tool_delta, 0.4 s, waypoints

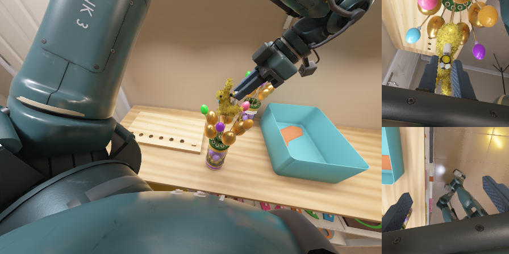R 530 115 -5, 0 100 -1, 15 -1 -99, 110. L 136 189 319, -53 84 12, -19 2 -98, 22. Base. Head 37 46. Camera 599, 0 72 70, 100 0 0

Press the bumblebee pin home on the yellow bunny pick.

R500499500 L498500482500500500500 B500500500
